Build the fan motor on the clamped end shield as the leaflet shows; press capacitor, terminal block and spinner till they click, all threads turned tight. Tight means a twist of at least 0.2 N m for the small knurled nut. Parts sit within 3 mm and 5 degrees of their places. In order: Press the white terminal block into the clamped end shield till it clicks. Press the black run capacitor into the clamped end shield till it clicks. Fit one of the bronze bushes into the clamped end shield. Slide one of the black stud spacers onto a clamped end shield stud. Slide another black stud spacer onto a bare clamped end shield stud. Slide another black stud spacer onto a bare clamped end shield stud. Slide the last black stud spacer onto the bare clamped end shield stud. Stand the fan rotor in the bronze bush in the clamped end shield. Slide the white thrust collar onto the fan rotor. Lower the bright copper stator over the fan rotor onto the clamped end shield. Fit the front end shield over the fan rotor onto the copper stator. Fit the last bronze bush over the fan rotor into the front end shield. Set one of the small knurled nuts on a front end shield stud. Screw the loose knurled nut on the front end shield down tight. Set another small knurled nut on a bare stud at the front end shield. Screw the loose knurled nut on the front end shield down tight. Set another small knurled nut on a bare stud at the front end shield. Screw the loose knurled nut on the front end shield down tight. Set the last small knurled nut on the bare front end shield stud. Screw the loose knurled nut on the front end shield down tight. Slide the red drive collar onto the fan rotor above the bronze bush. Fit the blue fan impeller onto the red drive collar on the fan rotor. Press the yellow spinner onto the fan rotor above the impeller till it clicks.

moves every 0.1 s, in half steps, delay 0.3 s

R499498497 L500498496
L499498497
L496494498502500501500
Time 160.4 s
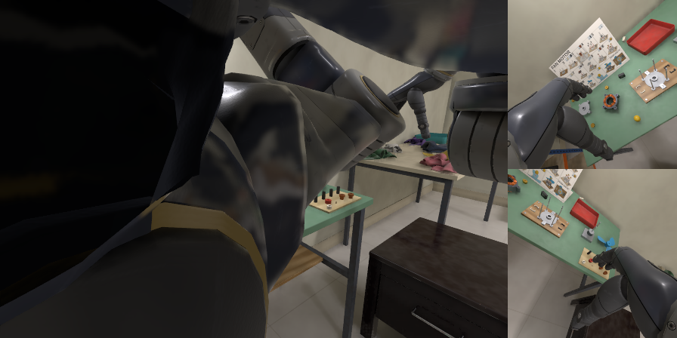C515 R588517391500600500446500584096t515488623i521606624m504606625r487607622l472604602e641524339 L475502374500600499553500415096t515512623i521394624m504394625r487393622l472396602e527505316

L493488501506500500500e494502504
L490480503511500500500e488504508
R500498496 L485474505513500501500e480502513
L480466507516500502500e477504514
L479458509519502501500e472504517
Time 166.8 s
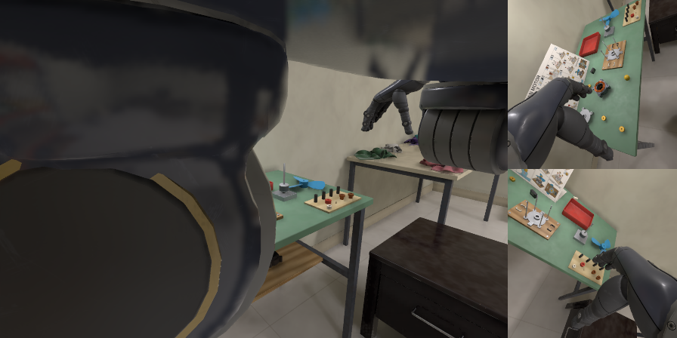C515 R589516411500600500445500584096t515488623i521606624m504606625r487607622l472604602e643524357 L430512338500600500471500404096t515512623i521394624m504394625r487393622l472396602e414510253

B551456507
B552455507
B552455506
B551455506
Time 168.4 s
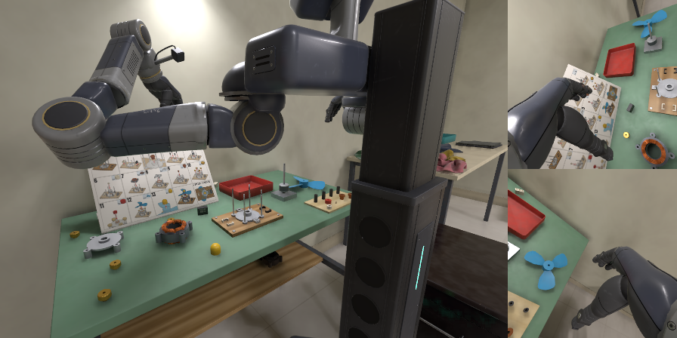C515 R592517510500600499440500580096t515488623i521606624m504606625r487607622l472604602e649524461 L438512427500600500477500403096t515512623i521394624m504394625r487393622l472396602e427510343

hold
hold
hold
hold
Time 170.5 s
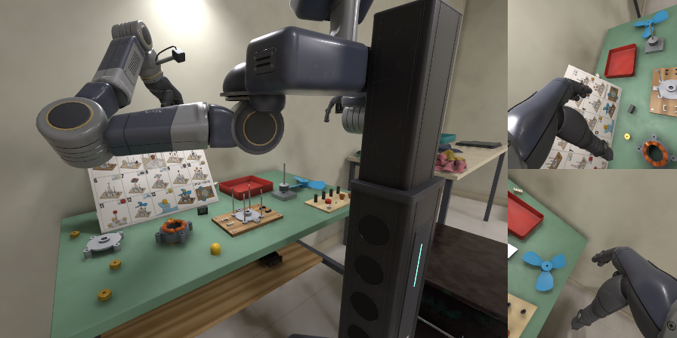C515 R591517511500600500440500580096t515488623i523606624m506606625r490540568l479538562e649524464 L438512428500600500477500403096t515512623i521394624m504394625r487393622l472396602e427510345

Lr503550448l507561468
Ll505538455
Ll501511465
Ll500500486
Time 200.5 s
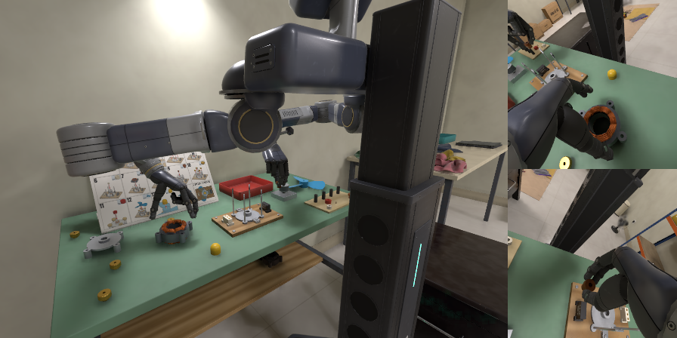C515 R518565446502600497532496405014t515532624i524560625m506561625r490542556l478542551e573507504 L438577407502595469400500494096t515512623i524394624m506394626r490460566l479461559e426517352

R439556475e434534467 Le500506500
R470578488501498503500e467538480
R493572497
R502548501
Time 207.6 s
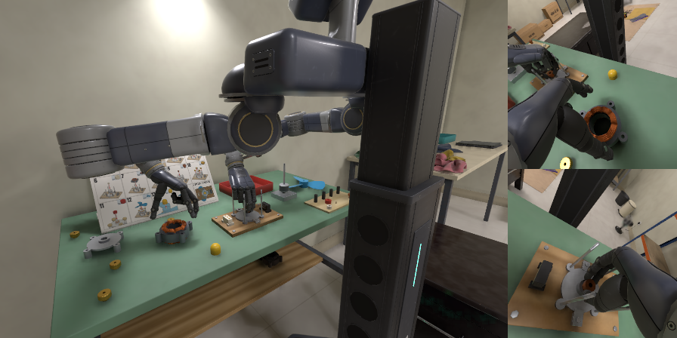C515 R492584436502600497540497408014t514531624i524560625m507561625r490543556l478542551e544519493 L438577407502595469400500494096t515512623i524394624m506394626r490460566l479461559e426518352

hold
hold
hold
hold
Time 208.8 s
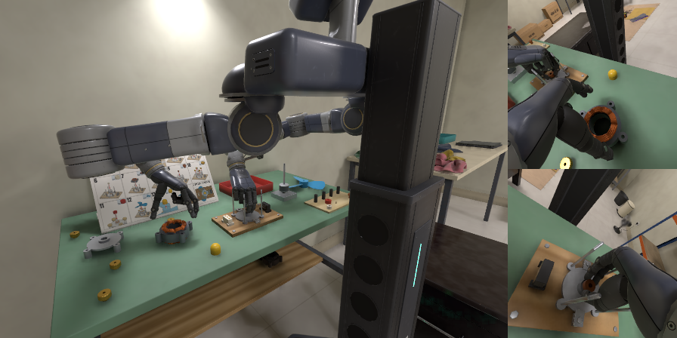C515 R493585436498600495540496408014t515531625i524560625m506560625r490543556l478542551e546520494 L438577407502595469400500494096t515512623i524394624m506394626r490460566l479461559e426518352

R503480499t500497500i500503500m500503500
R503456499t500497500i500504500m500504500e499476502
R504428500500502500500t500492500i500509500m500509500r500498502l500499501e502460505
R514408503t500494500m500509500r500498506l500500503e514448512
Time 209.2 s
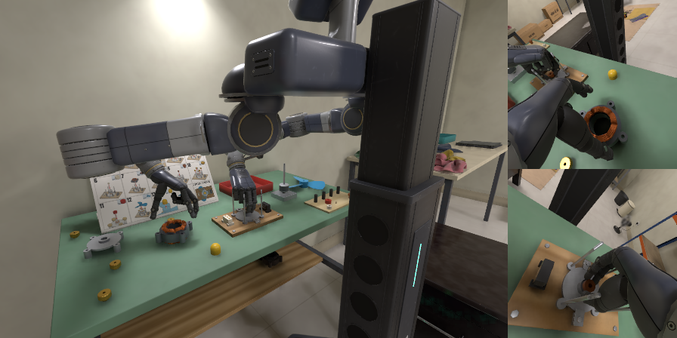C515 R493585436499600496540497408018t515528625i524562626m506562625r490543556l478542551e546520494 L438577407502595469400500494096t515512623i524394624m506394626r490460566l479461559e426518352

R539416516500506500500i500506500r500498505l500499504
R563436530501510498500l501497504
R586474539501514498500r500500505l501498505e593480536
R597508544503516499500e611496534
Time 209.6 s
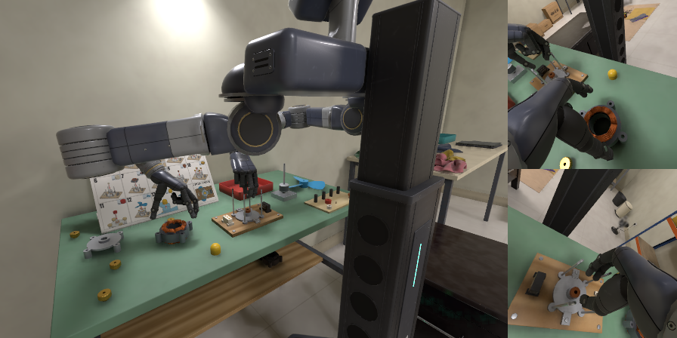C515 R494569437498600496539497408034t515522625i524571626m506571625r490541560l478541553e547512496 L438577407502595469400500494096t515512623i524394624m506394626r490460566l479461559e426518352

R600524545503516499500e618506524
R599528544501516498500l500500501e620508514
R598526546501516498500r500500501e624506503
R597526544501516498500e622504491
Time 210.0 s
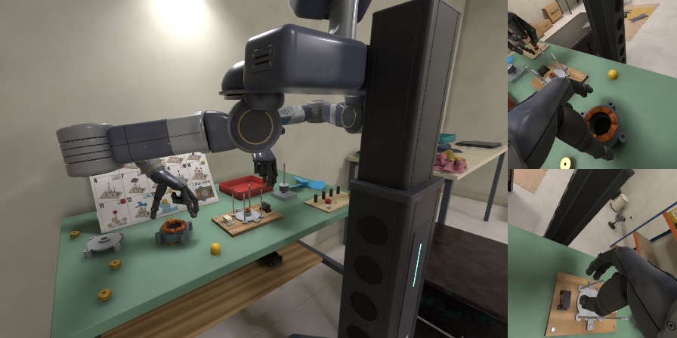C515 R513565446498600497528498404036t515521625i524572626m506572625r490540565l479539559e568507503 L438577407502595469400500494096t515512623i524394624m506394626r490460566l479461559e426518352

R599528544503516499500e623504479
R598526546503516499500e621498467
R599526544502516496500e612500457
R593526542502514496500e604500452
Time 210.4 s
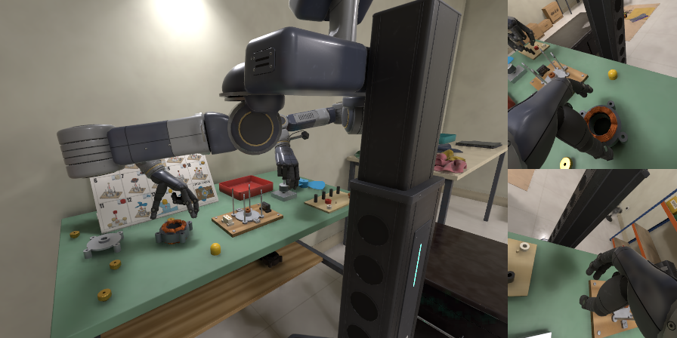C515 R534571456499600498516498401036t515521625i524572626m506572625r490540566l478539559e595508504 L438577407502595469400500494096t515512623i524394624m506394626r490460566l479461559e426518352

R574520535501512498500e581494455
R553514524501510498500
R530508512
hold
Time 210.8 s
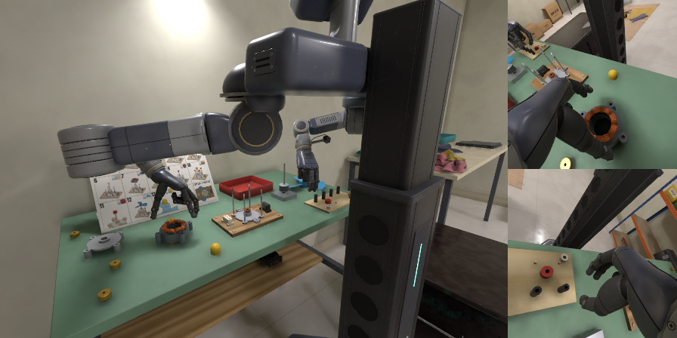C515 R555577465499600499505499400036t515521625i524572626m506572625r490540566l478539559e622509494 L439577407502595469400500494096t515512623i524394624m506394626r490460566l479461559e426518352

hold
hold
hold
hold
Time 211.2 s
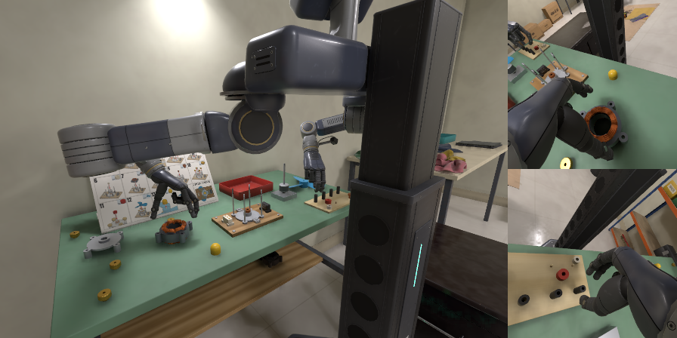C515 R560578468500600500501500400036t515521625i524572626m506572625r490540566l478539559e629508489 L438577408502595469400500494096t515512623i524394624m506394626r490460566l479461559e426518353

R500500500
R498500499
hold
hold
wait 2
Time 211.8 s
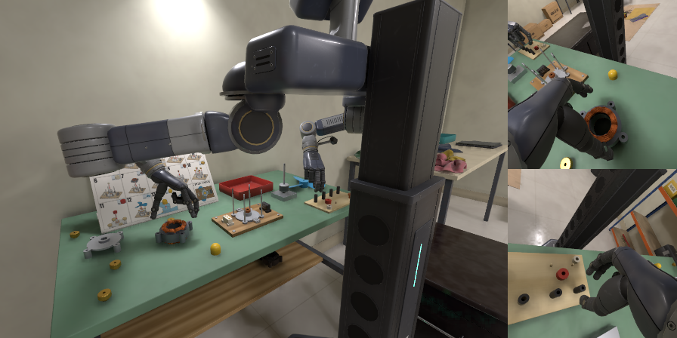C515 R560578468500600500501500400036t515521625i524572626m506572625r490540566l478539559e629508490 L438577407502595469400500494096t515512623i524394624m506394626r490460566l479461559e426518353

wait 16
R502516496502500501500t500506500i500494500m500496501
R500530494
R500532494t500506500i500494500m500495500
R500528496t500506500i500494500m500494500
R501524498t500505500i500494500m500494500
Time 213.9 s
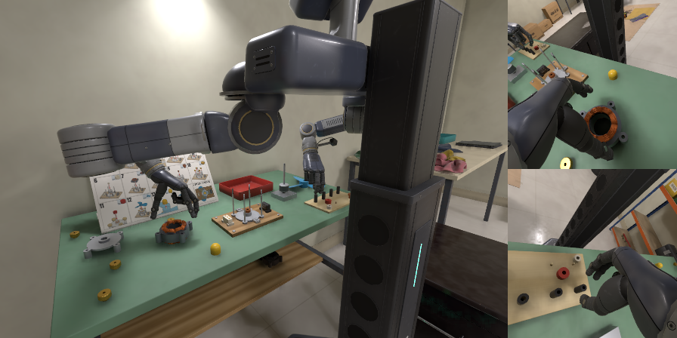C515 R560581467500600500501500400031t515524625i524569626m506570626r490540566l478539559e628509490 L438577407502595469400500494096t515512623i524394624m506394626r490460566l479461559e426518353

R501518498t500505500i500494500m500494500e494504504
Rt500505500i500494500m500494500
Rt500505500i500494500m500494500
Rt500506500i500494500m500494500
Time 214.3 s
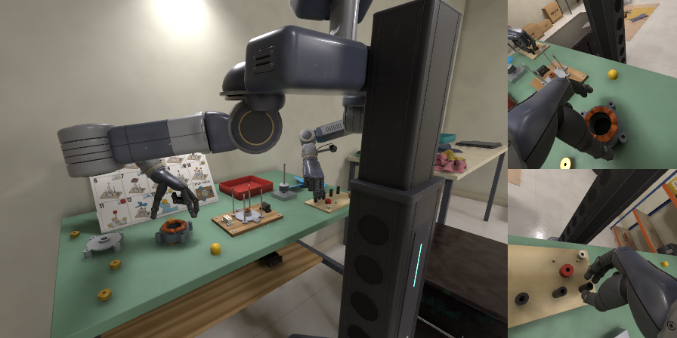C515 R560587467500600500501500400016t515531625i524561626m506563626r490540566l478539559e628513490 L438577408502595469400500494096t515512623i524394624m506394626r490460566l479461559e426518353

R503500499t500501499i499495499m500494499
Rt500500499i499499499m500494499
Rt500508498i499496499m500498499
Rt501514497i499495499m500499499r500500498l501500498
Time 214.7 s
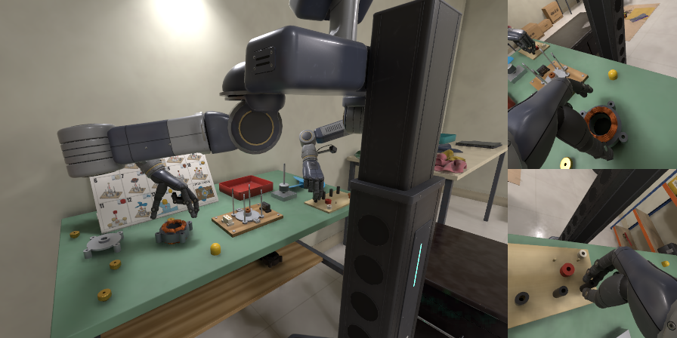C515 R560587467500600500501500400007t515534625i525556626m506556626r490540566l478539559e627513491 L438577407502595469400500494096t515512623i524394624m506394626r490460566l479461559e426518353

R500496500t501515496i499494498m500498498r500500497
R500482500t501511497r500500497l501501497
R499462497m500495498r500500497
R488438493m500495498r500500497l501500498
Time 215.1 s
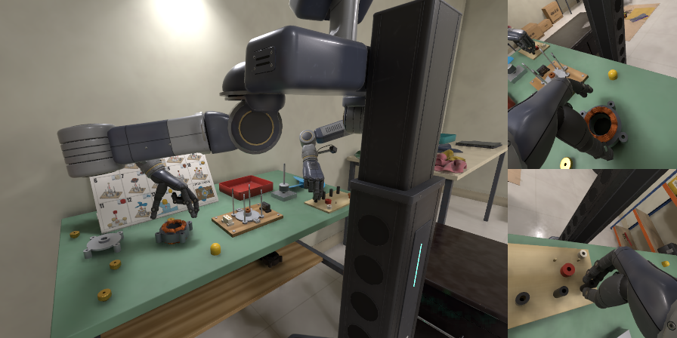C515 R560587467500600500501500400005t515536625i524555626m506556626r490540565l479539558e627513490 L438577407502595469400500494096t515512623i524394624m506394626r490460566l479461559e426518353

R472424489r500500497l500500498e480464513
R445434482t501511497i498493498r500500497l500500498e450470532
R422450475t501512496m500495497l500500498e422484544
R408460471t501513495i498492497m500494497r500501497l500501498e408490547
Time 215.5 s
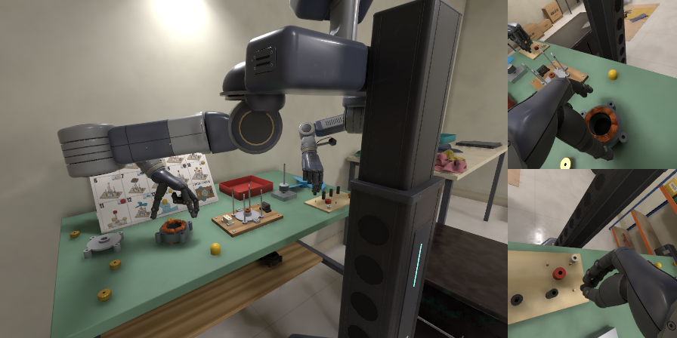C515 R558577466500600501501501400004t515536625i525555626m506556626r490540561l479540555e628509490 L439577407502595469400500494096t515512623i524394624m506394626r490460566l479461559e426518353

R406466471500502500500l500501498e402490540
R409466469e403490532
R409466469499502502500t501513496r500501499l500501499e400490522
R408466471e403484515
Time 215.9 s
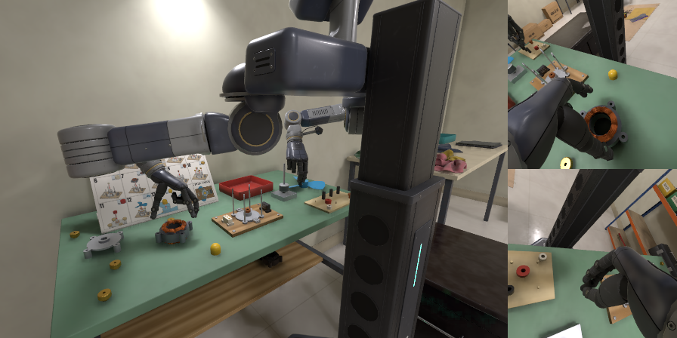C515 R540566461500600501501501400004t515536625i524555626m507555625r490541558l479540553e613504499 L438577408502595469400500494096t515512623i524394624m506394626r490460566l479461559e426518353

R408466471e400488507
R408466471499502502500i498493498r499501499e401488499
R409468469e402492492
R412482471e408494487
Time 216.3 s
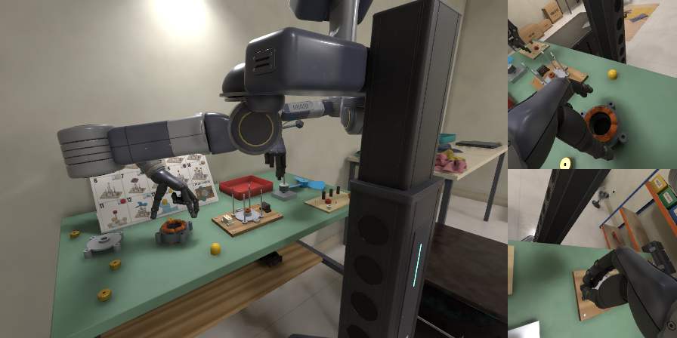C515 R519559455501600500500500400004t515536625i525554626m507555625r490542557l478541551e590501504 L438577407502595469400500494096t515512623i524394624m506394626r490460566l479461559e426518352

R420500474
R448522483
R481536494
R500526500
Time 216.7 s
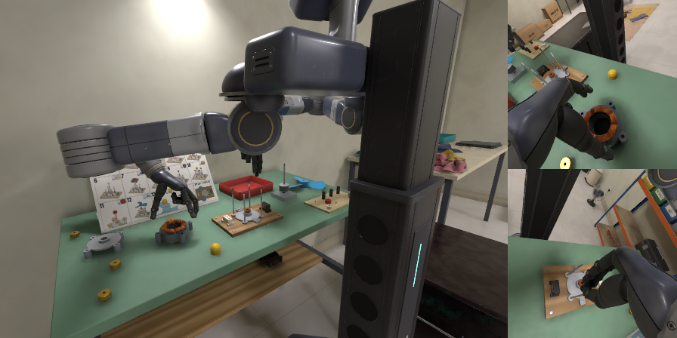C515 R499554449500600500499500400004t515536625i525555626m507555625r490542556l478542551e569499503 L438577407502595469400500494096t515512623i524394624m506394626r490460566l479461559e426518352

hold
R504500500
hold
hold
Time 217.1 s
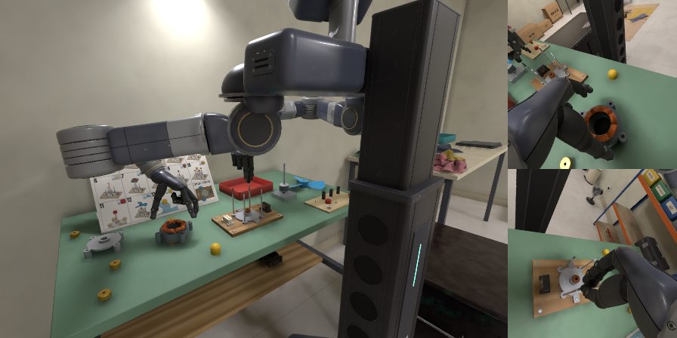C515 R494560448500600500499500400004t515536625i525555626m507555625r490542556l478542551e561503501 L438577407502595469400500494096t515512623i524394624m506394626r490460566l479461559e426518352

hold
hold
hold
hold
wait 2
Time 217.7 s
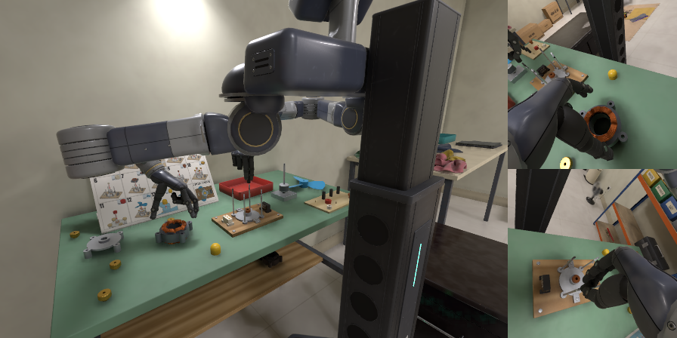C515 R494560448500600500499500400004t515536625i525555626m507555625r490542556l478542551e561503501 L438577407502595469400500494096t515512623i524394624m506394626r490460566l479461559e426518352

hold
R504500502494502498500
R503500503489502495500
R502500505487500495500e497516501
R502500505487500495500
R503504503493500497500
R504506502
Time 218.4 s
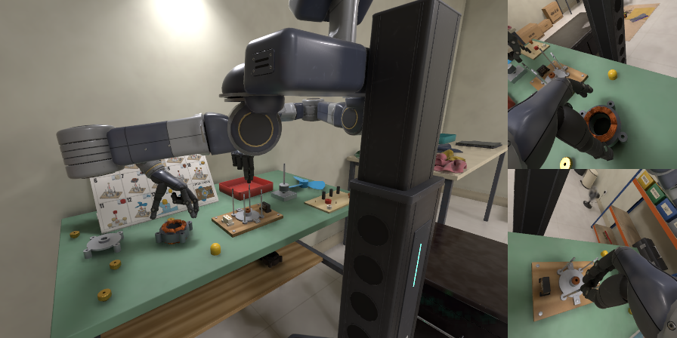C515 R494560448502600495498495400004t515536625i525555626m507555625r490542556l478542551e562505502 L438577407502595469400500494096t515512623i524394624m506394626r490460566l479461559e426518352

R503506499t502513496i498493497r500501500
R503506499
R503506499
R503506499
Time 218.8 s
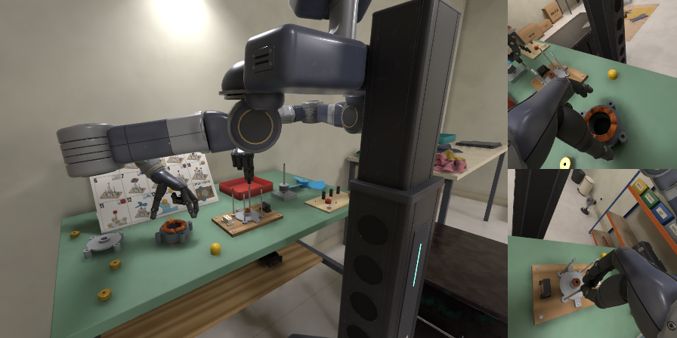C515 R494561449504599490498490401004t515536625i525555626m507555625r490542556l478542551e562507502 L438577407502595469400500494096t515512623i524394624m506394626r490460566l479461559e426518352

hold
hold
hold
hold
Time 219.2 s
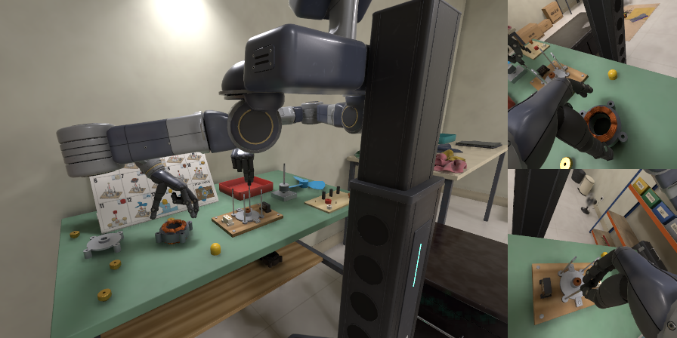C515 R494562448504599490498490400004t516536625i525555626m507555625r490543556l478542551e561508502 L438577407502595469400500494096t515512623i524394624m506394626r490460566l479461559e426518352

hold
R504498500
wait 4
R503520499e498508499
R503544499e494522498
R502562501e494532498
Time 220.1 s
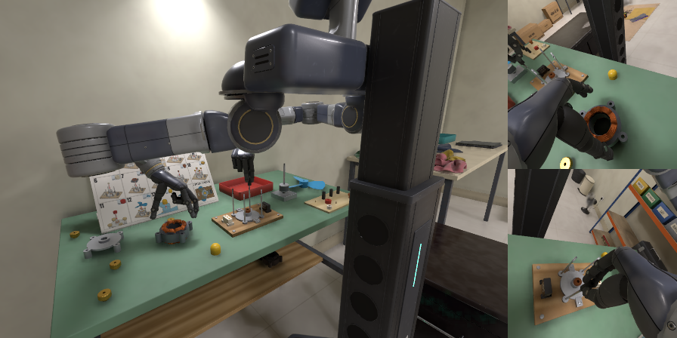C515 R494562448504599490498490400004t516536625i525555626m507555625r490543556l478542551e562508502 L438577407502595469400500494096t515512623i524394624m506394626r490460566l479461559e426518352

R504572502e499538497
R503572499e495538496
R503564499e493532495
R503542499
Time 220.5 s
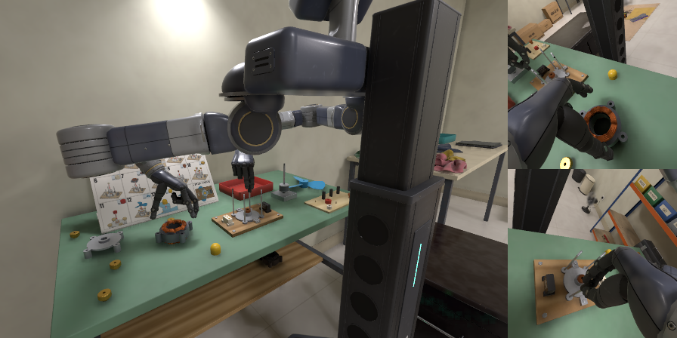C515 R494571448504599490498490401003t516537624i525554626m507555625r490543556l478542551e561512502 L438577407502595469400500494096t515512623i524394624m506394626r490460566l479461559e426518352

R504522502
R504510500
hold
hold
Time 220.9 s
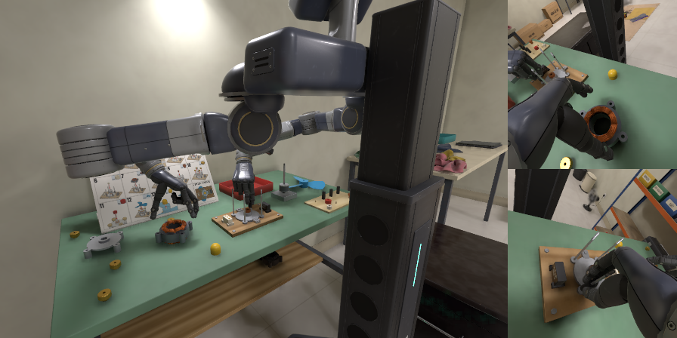C515 R494584448504599490499490401004t516536625i525555626m507555625r490543556l478542551e560519501 L438577407502595469400500494096t515512623i524394624m506394626r490460566l479461559e426518352

hold
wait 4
R503498499t501510497i498495498m499496498
R503496499t500503499i499498499m500499499
Rt500499500i500501500m500501500
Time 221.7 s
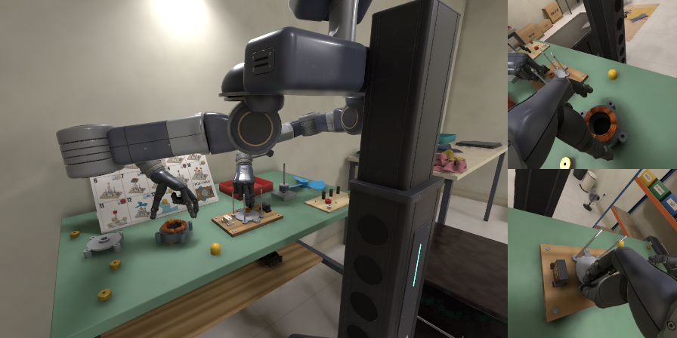C515 R494585448504599490498490400004t516536625i525555626m507555625r490543556l478542551e560520501 L438577407502595469400500494096t515512623i524394624m506394626r490460566l479461559e426518352

Rt500498500i500502500m501502500
Rt500497500i500503500m500503500
Rt500496500i500504500m500504500
Rt500489500i500512500m500513500r500498503l500499501
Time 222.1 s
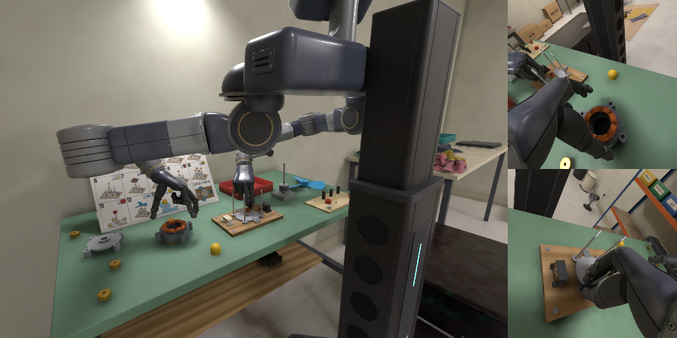C515 R494585448504599490498490400007t516534625i525556626m506556625r490543556l478542551e560520501 L438577407502595469400500494096t515512623i524394624m506394626r490460566l479461559e426518352

R502496501t500489500i500514500m500514500r500499503l501498505
R502480501r500498507l500499504
R506464500i499505499l500499503
R529452508502502501500r500500503l500500502e528470511
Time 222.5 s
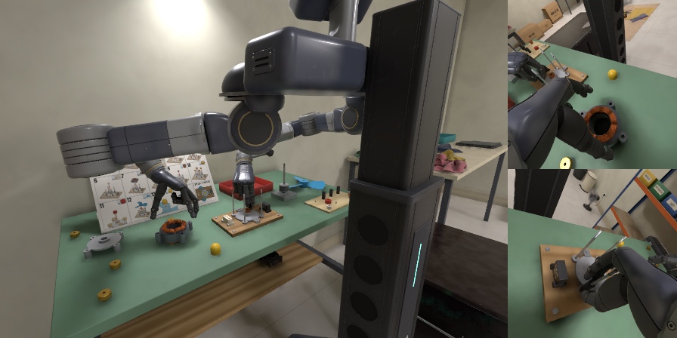C515 R494585448504599490499490400023t515527625i525565626m507565625r490542558l478541552e560520501 L438577407502595469400500494096t515512623i524394624m506394626r490460566l479461559e426518352

R553448517502504501500r500500502e553462517
R576468526502504501500r500500502l501500502e583476519
R593494531502506501500e598490514
R599506532504506502500l500500502e609492508
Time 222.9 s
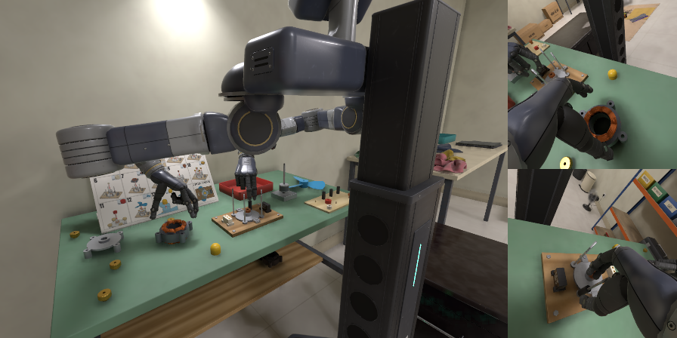C515 R498577450504600491497491400036t515521625i524572625m507573625r490541563l478540556e563516502 L438577407502595469400500494096t515512623i524394624m506394626r490460566l479461559e426518352

R599506532504506502500r500500501e607492498
R597504533504506500500l500500501e610486491
R599506532504508500500e607490481
R599508532504506500500e609488471
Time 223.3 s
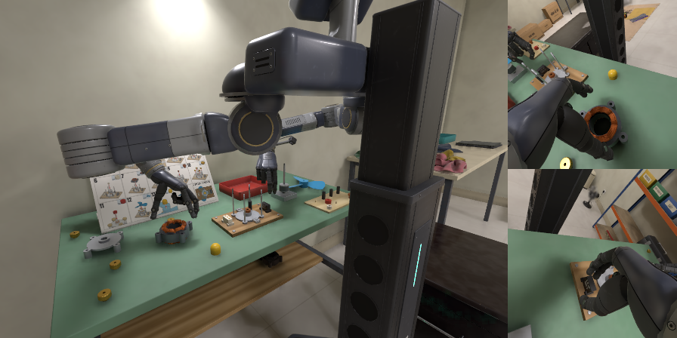C515 R518575457502600493493493400036t515521625i524572625m507573625r490541565l478540559e585512505 L438577407502595469400500494096t515512623i524394624m506394626r490460566l479461559e426518352

R599506534504506500500e602488462
R597506533503506499500e596486455
R597506533503506499500e593486447
R598506531504506500500e589482439
